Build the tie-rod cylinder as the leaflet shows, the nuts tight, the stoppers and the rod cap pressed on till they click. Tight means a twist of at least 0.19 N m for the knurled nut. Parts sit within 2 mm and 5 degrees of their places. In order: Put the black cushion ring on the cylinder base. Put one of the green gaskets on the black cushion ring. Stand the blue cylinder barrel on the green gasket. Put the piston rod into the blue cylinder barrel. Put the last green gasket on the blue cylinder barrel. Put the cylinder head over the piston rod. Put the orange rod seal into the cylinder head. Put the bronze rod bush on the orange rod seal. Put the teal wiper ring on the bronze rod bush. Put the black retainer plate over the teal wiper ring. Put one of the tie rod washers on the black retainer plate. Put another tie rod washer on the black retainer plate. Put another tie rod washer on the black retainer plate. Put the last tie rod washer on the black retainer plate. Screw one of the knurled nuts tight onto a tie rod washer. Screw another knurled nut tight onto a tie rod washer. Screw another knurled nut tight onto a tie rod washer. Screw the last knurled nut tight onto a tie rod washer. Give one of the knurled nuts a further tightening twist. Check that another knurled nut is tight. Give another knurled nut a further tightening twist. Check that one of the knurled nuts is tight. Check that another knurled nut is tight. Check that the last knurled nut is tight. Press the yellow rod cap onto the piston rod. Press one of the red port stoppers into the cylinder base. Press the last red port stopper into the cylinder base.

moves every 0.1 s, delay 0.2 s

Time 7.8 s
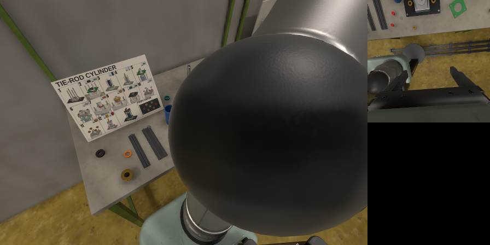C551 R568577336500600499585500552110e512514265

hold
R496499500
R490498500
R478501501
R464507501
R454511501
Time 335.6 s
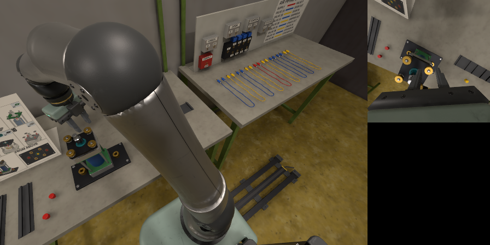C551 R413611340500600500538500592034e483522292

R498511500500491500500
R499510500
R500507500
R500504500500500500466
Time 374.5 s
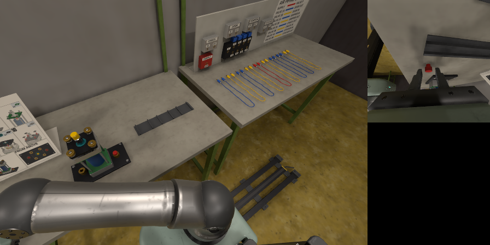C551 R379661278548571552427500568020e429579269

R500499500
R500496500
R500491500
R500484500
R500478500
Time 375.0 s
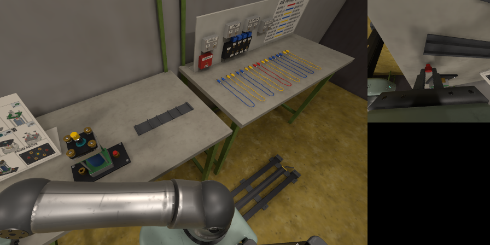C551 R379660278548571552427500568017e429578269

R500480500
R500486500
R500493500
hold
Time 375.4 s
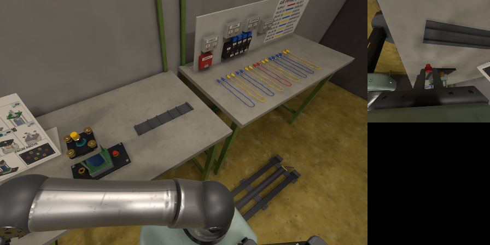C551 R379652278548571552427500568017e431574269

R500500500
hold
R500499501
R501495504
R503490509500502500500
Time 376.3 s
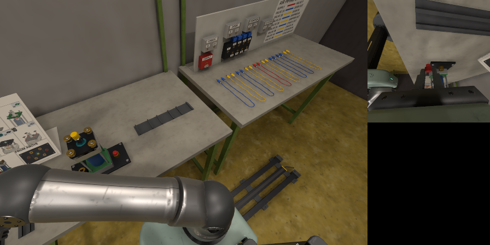C551 R381646285552571548432500573017e433570272

R518501547500518500500
R519505546500518500500
R520509541500517500500
R521512535500514500500
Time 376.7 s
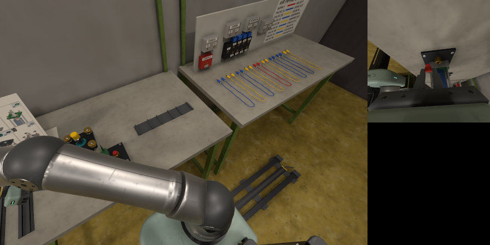C551 R389645305563571533454500589017e435567285

R517512523500509500500
R511509511
R505505503
R501502501500500500500
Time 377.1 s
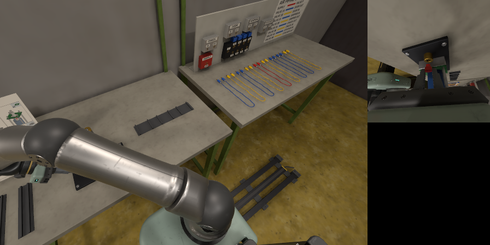C551 R397650318567571521470500595017e437566296

hold
R500500500
hold
hold
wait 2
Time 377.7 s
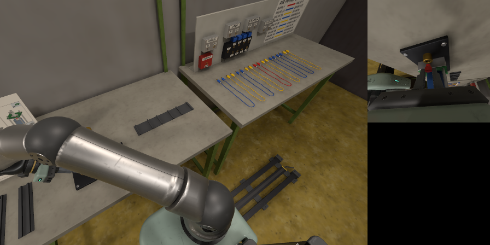C551 R398651319567571521470500595017e437566297

R500502500
R500504500
R500506500
R500507500
R500507500
R500507500
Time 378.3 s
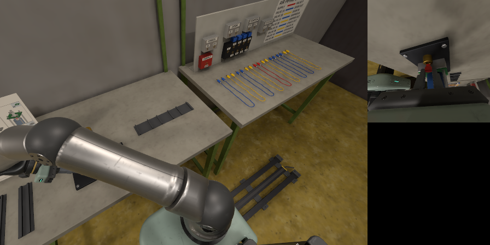C551 R397653319567571521470500595017e437567297

R500506500
R500505500
R500505500
R500506500
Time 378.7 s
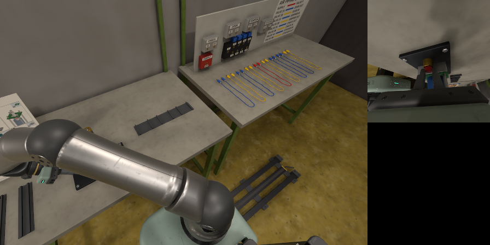C551 R397655319567571521470500595017e436569297

R500507500
hold
hold
R500505500
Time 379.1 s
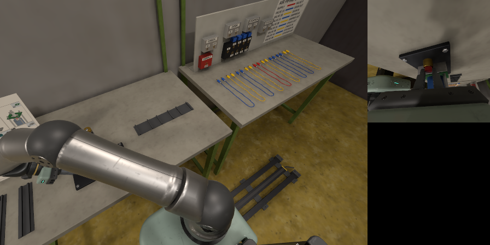C551 R397655319568570521470500595017e435569297

R500503500
R500501500
R500499500
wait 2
R500500500
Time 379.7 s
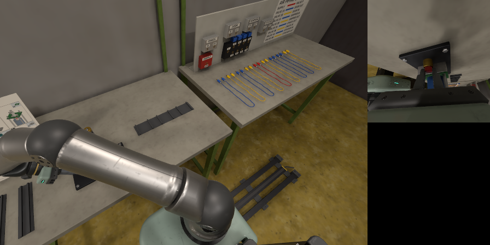C551 R397655319567571521470500595017e436569297

R500500500500500500515
R500500500500500500509
hold
hold
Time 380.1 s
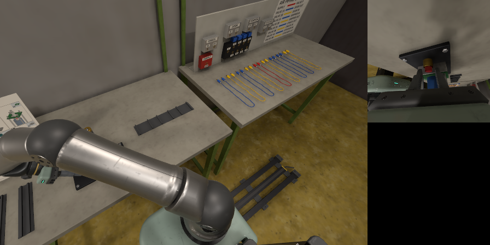C551 R397655319567571521470500595029e436568297

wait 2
R496496499
R492491497
R491488496
R492485497500500500534
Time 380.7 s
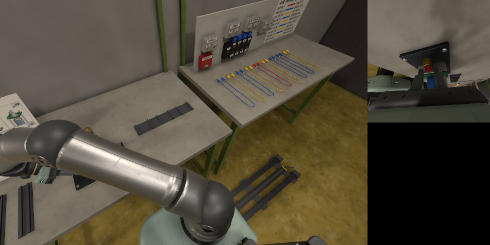C551 R396654318567571521470500595026e436569297

R497476500
R502467501
R505458502
R506452502
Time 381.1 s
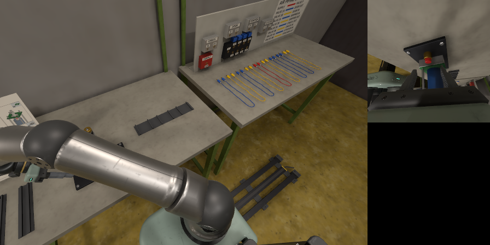C551 R394645318567571521470500595060e436567296

R507453502
R506458502
R504470501
R502481500
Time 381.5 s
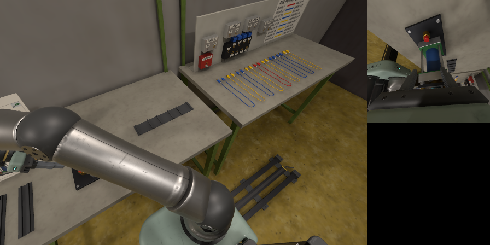C551 R397625318567571521470500595060e442557295

R501492500
hold
R500500500
hold
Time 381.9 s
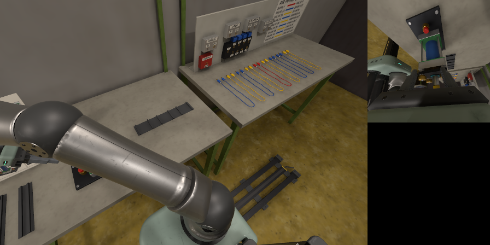C551 R397618319567571521470500595060e445553294

hold
R498498499499500502500
R496494498499500504500
R494489496498500508500
R491485494496500512500
R488480494495500515500
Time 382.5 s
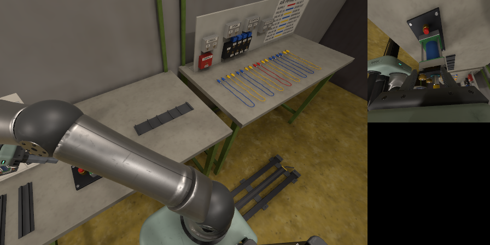C551 R397617318565573521470500595060e446552294

R487478493495500516500
R486478492495500516500
R486478492495500516500
R487479493495500515500
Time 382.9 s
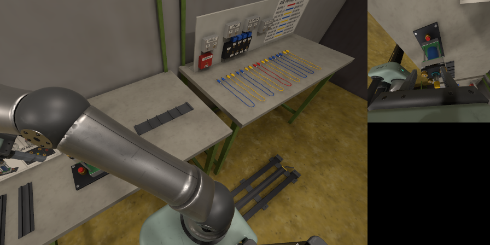C551 R392609315548586515470500595060e452544294

R489481494495500514500
R491487495496500510500
R494492498498500506500
R497497499
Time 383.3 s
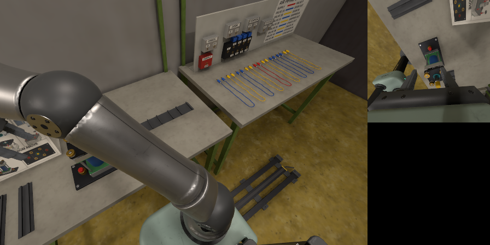C551 R386599312528596509470500595060e460538295

hold
hold
R500500500
hold
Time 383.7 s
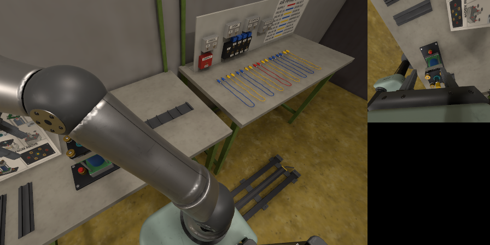C551 R384597312522597507470500595060e461536295

hold
hold
hold
hold
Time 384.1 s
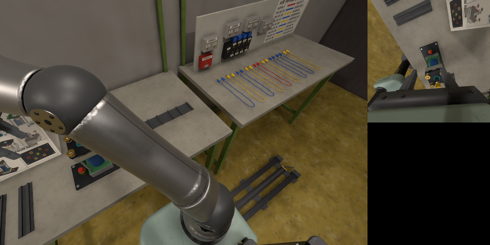C551 R385597312522597507470500595060e461536295

hold
hold
hold
hold
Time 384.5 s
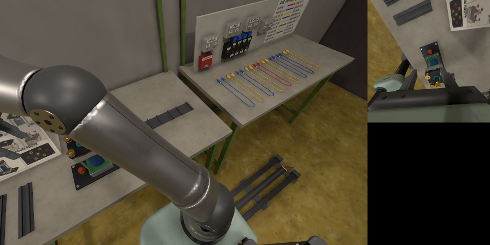C551 R385597312522597507470500595060e461536295

done
